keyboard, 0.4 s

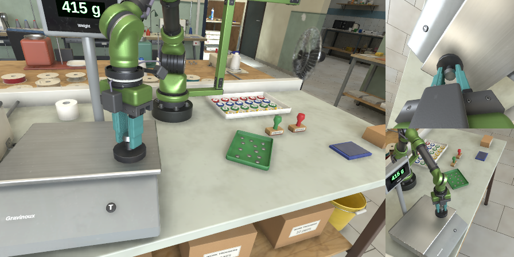R -119 265 411, -1 100 -2, -86 0 50, 29. Camera 412, 4 49 87, 100 -7 0

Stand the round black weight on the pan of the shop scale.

> z25
